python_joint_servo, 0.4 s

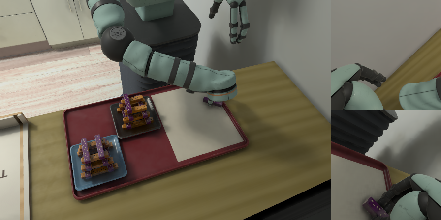R joints 76 24 -71 63 141 -93 -60, 468 7 870, -1 -1 -100, -70 71 0, 16, tips 13 24 105, 18 53 106, 4 51 105. L joints 120 34 -75 91 114 -107 118, 490 -50 1186, 0 0 -100, -100 0 0, 81, tips 13 10 103, 18 -89 104, 3 -89 105. Torso joints 260. Camera 858 -378 1497, -53 28 -80, 42 91 5
right.servo_j([1.335, 0.413, -1.242, 1.091, 2.457, -1.631, -1.054])
right.gripper.move(0.016)
right.move_thumb(0.013, 0.024, 0.105)
right.move_index(0.018, 0.053, 0.106)
right.move_middle(0.004, 0.051, 0.105)
left.servo_j([2.088, 0.592, -1.314, 1.589, 1.989, -1.876, 2.055])
left.gripper.move(0.081)
left.move_thumb(0.013, 0.010, 0.103)
left.move_index(0.018, -0.089, 0.104)
left.move_middle(0.003, -0.089, 0.105)
torso.move(0.260)

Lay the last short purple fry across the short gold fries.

right.servo_j([1.331, 0.410, -1.242, 1.086, 2.452, -1.629, -1.059])
right.gripper.move(0.000)
right.move_thumb(0.013, 0.031, 0.103)
right.move_index(0.017, 0.046, 0.104)
right.move_middle(0.004, 0.047, 0.105)
